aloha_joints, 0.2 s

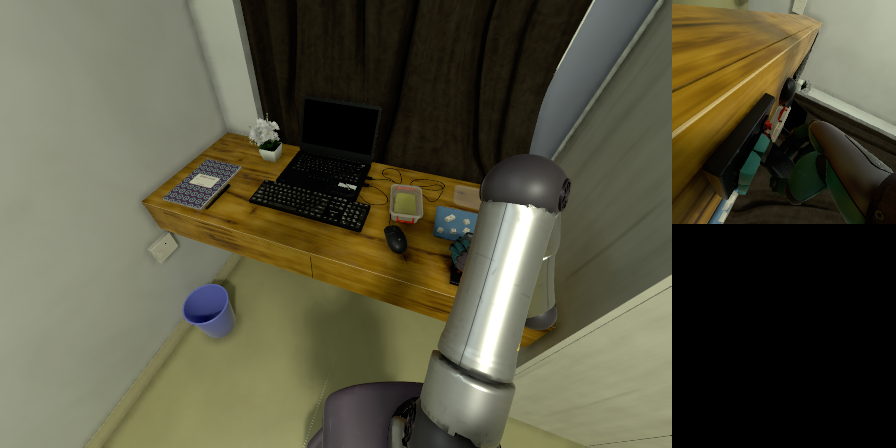R joints 21 50 -32 119 -61 -90 -55, 507 -221 64, 90 -32 -29, 34 94 0, 36, tips 15 22 124, 21 72 125, 4 72 126, -13 68 122, -28 68 110. Torso joints 559. Base. Camera 21 154 694, 68 1 -74, 1 -100 0
[0.370, 0.879, -0.563, 2.072, -1.070, -1.577, -0.952, 0.37, 0.015, 0.022, 0.124, 0.021, 0.072, 0.125, 0.004, 0.072, 0.126, -0.013, 0.068, 0.122, -0.028, 0.068, 0.110, 0.559, 0.000, 0.000, 0.000]

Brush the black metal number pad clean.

[0.357, 0.832, -0.576, 2.068, -1.084, -1.552, -0.912, 0.21, 0.017, 0.060, 0.109, 0.020, 0.050, 0.118, 0.004, 0.059, 0.120, -0.012, 0.063, 0.121, -0.028, 0.068, 0.110, 0.559, 0.000, 0.000, 0.000]
